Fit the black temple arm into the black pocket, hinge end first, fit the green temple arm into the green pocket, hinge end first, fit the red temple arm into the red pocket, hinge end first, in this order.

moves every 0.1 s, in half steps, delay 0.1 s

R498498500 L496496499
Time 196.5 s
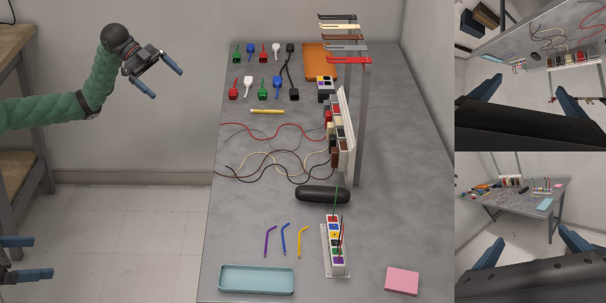C533 R395716483576541550556497417110e270771403 L446704654573552456562474574110e355767747

B503500500
B510500500
B520500500
B528500500
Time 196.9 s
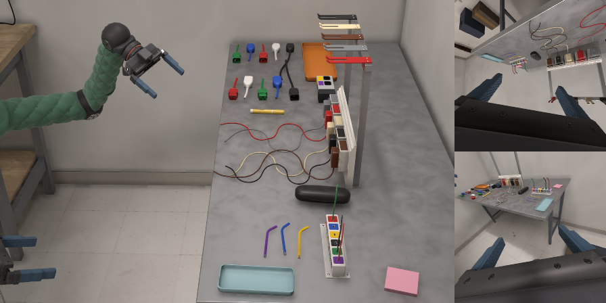C533 R398715482576541550556497417110e272771403 L448703654573552456562474574110e357767746

R503502496 B532500500
B535500500
B534501500
B529501500
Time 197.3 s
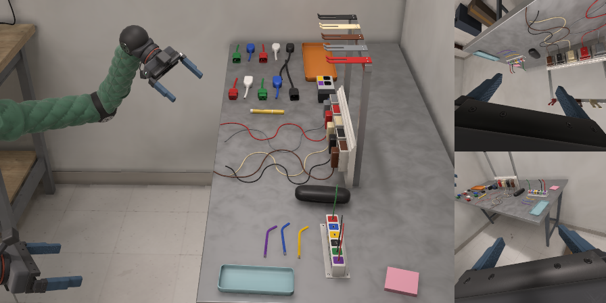C533 R413716477576542550556498417110e285771398 L463704648573552456563475574110e370767741

L494494501 B522500500
B512500500
hold
hold
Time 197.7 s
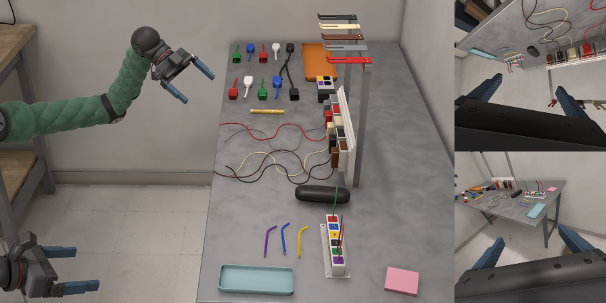C533 R420716474576542550556498417110e294771395 L470704646573552456563474574110e378767739

hold
hold
hold
hold
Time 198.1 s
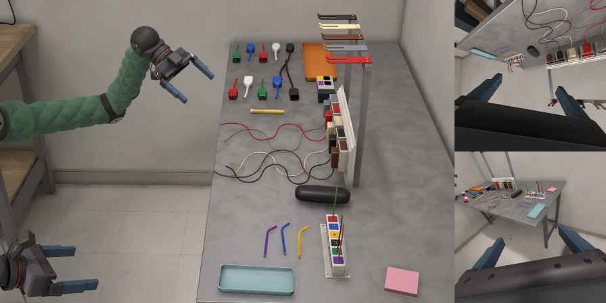C533 R420716475576542550556497417110e294771395 L470704646573552456563474574110e379767739

hold
hold
hold
hold
L504500484513506492500
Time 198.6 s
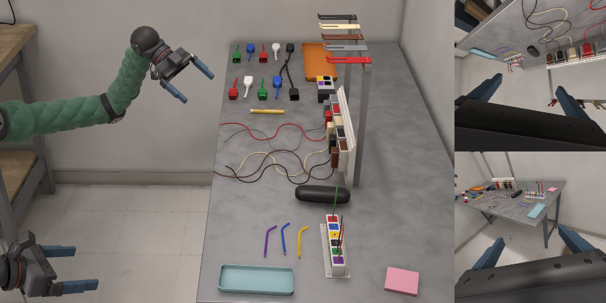C533 R419716475576541550556497417110e294771395 L470704646573552456562474574110e379767739

L510504469524512485500
L516508456528512484500
L522510444529512482500
L524512441529514482500
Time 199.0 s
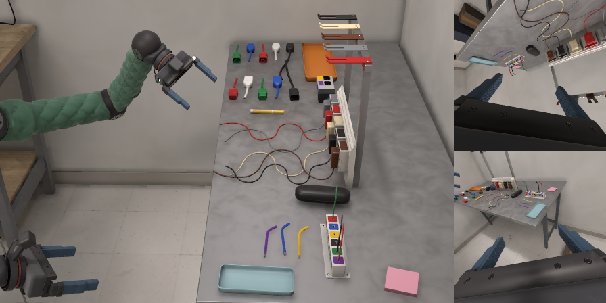C533 R419716475576542550556497417110e294771395 L473705640575552459564459564110e381762739

L525514437528514484500
L525512439528514484500
L524512441528514484500
L524512441528512484500
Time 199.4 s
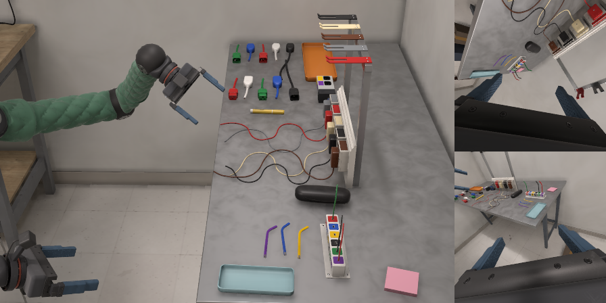C533 R420716474576542550556497417110e294771395 L479709627577551463563438546110e390760733

L525514439530512484500
L524514441530512486500
L526514441530514486500
L528512443530514486500
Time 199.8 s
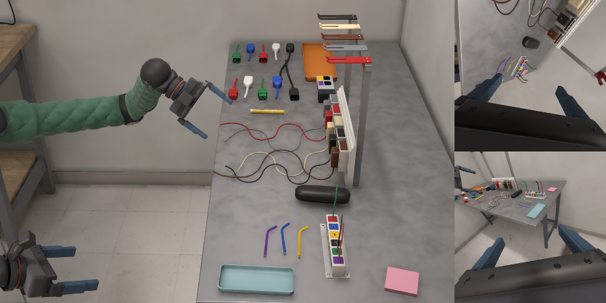C533 R419716474576542550556497417110e294771395 L485713614580551467559423524110e400760723

L526514443530512486500
L526514443528512486500
L528514441530512486500
L530516444532512488500
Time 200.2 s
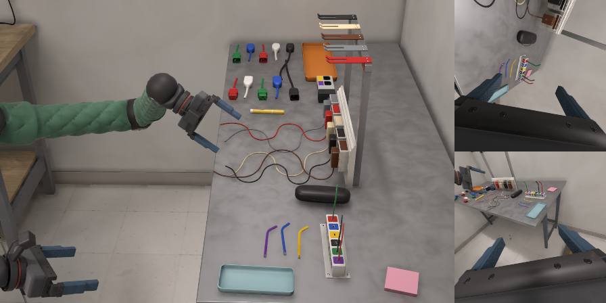C533 R419716474576541550556497417110e294771395 L492717601582549471551414499110e408760713

L530516446532512488500
L530514446530512488500
L530514444530512488487e534500442
L530516446532512488500e532500444
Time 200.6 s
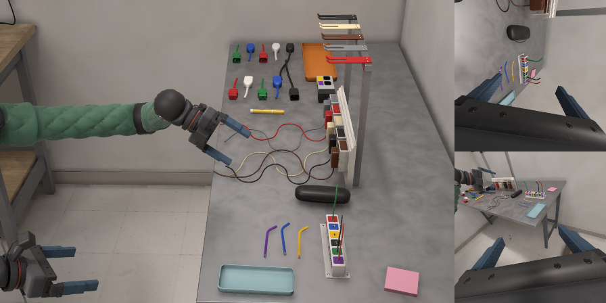C533 R419716474576541550556497417110e294771395 L500721588584549475542413473110e416759703

L532516444532514488478
L533516448532512490500
L531516450532510490488
L534516446532512490500
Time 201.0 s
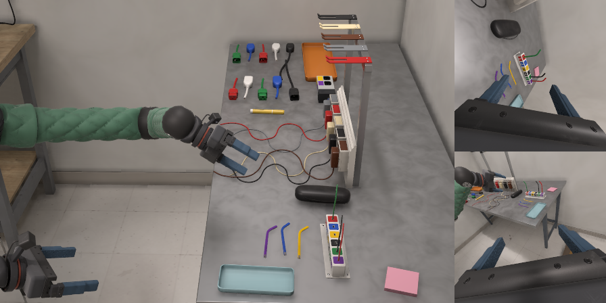C533 R419716474576541550556497417110e294771395 L507725576585548479532420449084e422757692

L533516450532512490487
L533516450531512492500
L537518451533512492488
L537518451533510492500
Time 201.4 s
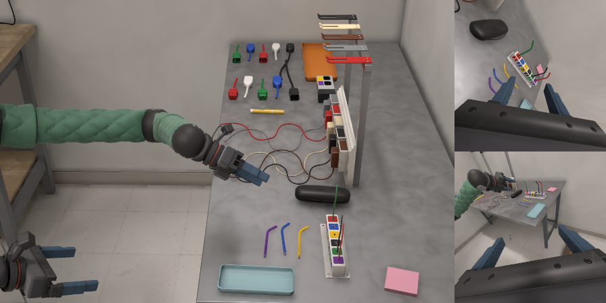C533 R419716474576541550556497417110e294771395 L515730564587546483521434428059e428753682

L537518453531510492487
L539520453533512492500
L540518455533512492488
L540520457533510492500
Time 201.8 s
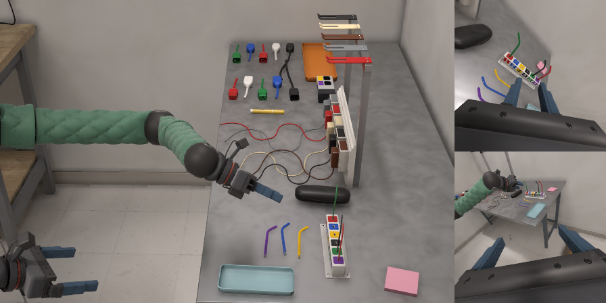C533 R419716474576541550556498417110e294771395 L525734553588545488511455412034e433748671

L540520455533510492500
L542520457533510494500
L542518461533510496500
L537516469533512496500e513472447
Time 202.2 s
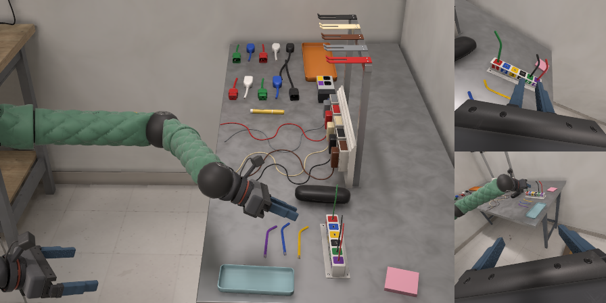C533 R419716474576541550556498417110e294771395 L534740543590544493503479402022e436744660

L527510479531510496500e511458461
L513502492519506497500e507470475
hold
hold
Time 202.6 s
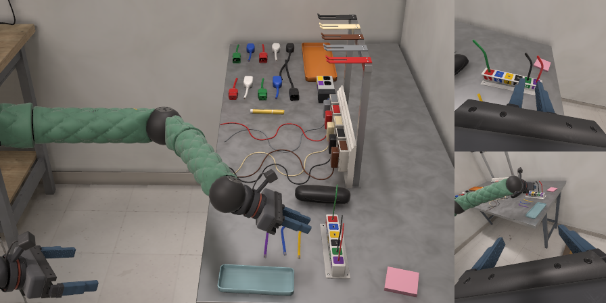C533 R419716474576541550556498417110e294771395 L541743537591542496496500400022e438736654

hold
hold
hold
L497496504
hold
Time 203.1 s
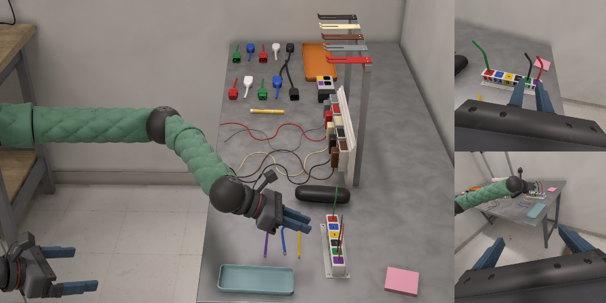C533 R419716474576541550556498417110e294771395 L541743537590542496495500400022e438736654

hold
hold
L518520502
L536544501
L549552499e503518464
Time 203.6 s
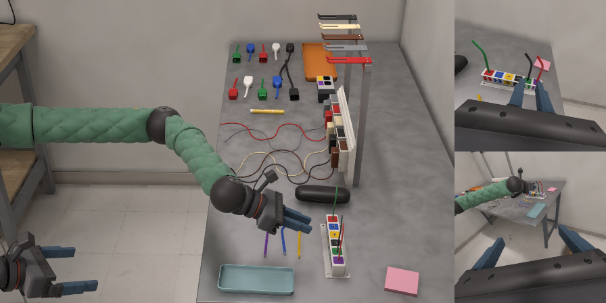C533 R419716474576541550556497417110e294771395 L542744537590542496495500400022e438736653

L555546497e505494460
L559532498e506488454
L559514500
L548508501500500500500
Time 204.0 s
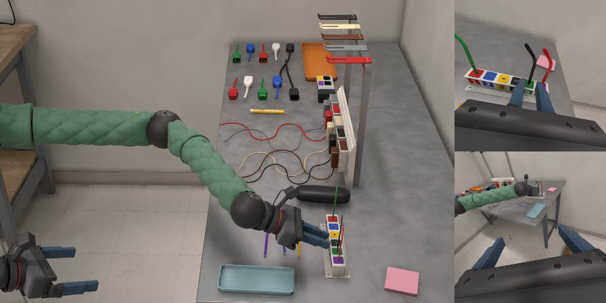C533 R419716474576541550556498417110e294771395 L554755536590542496496500400022e439736648

L536502503
L518498502
hold
L500496502
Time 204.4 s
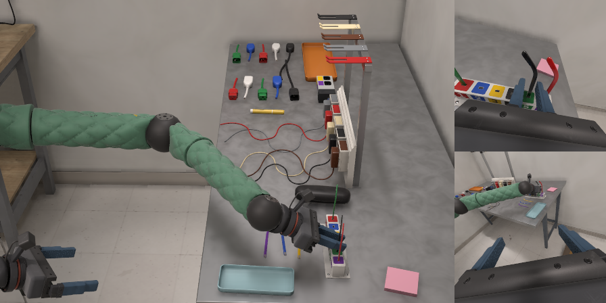C533 R419716474576541550556497417110e294770395 L563757536590543496496500400022e440736642

hold
L498496502500500500478
hold
hold
